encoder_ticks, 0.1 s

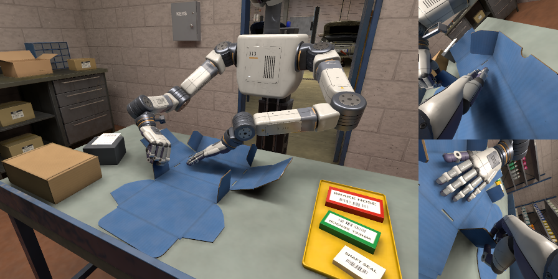R joints 51 21 -36 63 75 -67 -85, 698 -118 44, 42 9 -90, -4 100 9, 0, tips 17 33 107, 20 47 106, 6 44 69, -10 40 61, -21 39 55. L joints 64 29 -82 87 86 -50 -33, 531 11 -11, 2 0 -100, -12 99 0, 30, tips 55 -104 74, 27 -144 97, 5 -154 102, -18 -145 97, -40 -123 85. Torso joints 661. Base. Camera 1185 427 450, -76 -52 -40, -56 83 -1
2632,2282,1644,2763,2906,1281,1086,0,17,33,107,20,47,106,6,44,69,-10,40,61,-21,39,55,2771,2380,1113,3039,3024,1474,1667,30,55,-104,74,27,-144,97,5,-154,102,-18,-145,97,-40,-123,85,661,0,0,2048

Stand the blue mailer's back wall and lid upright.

2611,2310,1647,2844,2900,1267,1137,0,20,51,95,24,29,90,6,43,67,-10,40,59,-21,39,54,2781,2359,1089,3018,3010,1435,1679,15,55,-104,74,27,-144,97,11,-125,124,-17,-146,97,-41,-125,84,660,0,0,2048
